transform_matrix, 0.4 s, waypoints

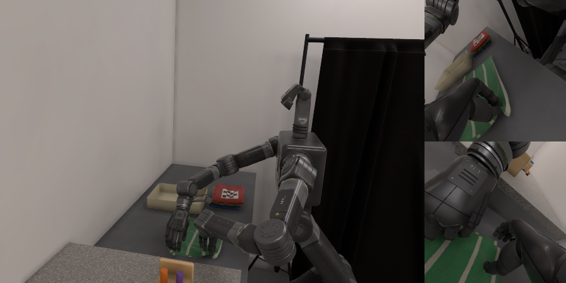R 444 230 37, 0 0 -100, 7 100 0, 60, tips 15 9 125, 21 85 126, 4 84 125, -13 85 122, -28 87 109. L 316 224 23, 0 -5 -100, -3 100 -5, 0, tips 13 -40 125, 22 -49 125, 6 -51 126, -13 -47 122, -28 -49 109. Base. Camera 178 1270 760, 15 -96 -26, -98 -17 6
right matrix: -0.998 0.069 0.002 0.444 0.069 0.998 0.001 0.230 -0.002 0.001 -1.000 0.037; gripper: 0.060; thumb: 0.015 0.009 0.125; index: 0.021 0.085 0.126; middle: 0.004 0.084 0.125; ring: -0.013 0.085 0.122; little: -0.028 0.087 0.109
left matrix: -0.999 -0.034 0.005 0.316 -0.034 0.998 -0.048 0.224 -0.003 -0.048 -0.999 0.023; gripper: 0.000; thumb: 0.013 -0.040 0.125; index: 0.022 -0.049 0.125; middle: 0.006 -0.051 0.126; ring: -0.013 -0.047 0.122; little: -0.028 -0.049 0.109
base: 0.000 0.000 0.000

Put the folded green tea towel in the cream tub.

right matrix: -0.998 0.069 0.002 0.440 0.069 0.998 0.001 0.236 -0.002 0.001 -1.000 0.015; middle: 0.004 0.085 0.125; ring: -0.012 0.085 0.122
left matrix: -0.999 -0.033 0.006 0.316 -0.033 0.998 -0.047 0.224 -0.005 -0.047 -0.999 0.023; thumb: 0.020 -0.077 0.104; index: 0.018 -0.027 0.114; middle: 0.005 -0.041 0.120; little: -0.028 -0.050 0.109
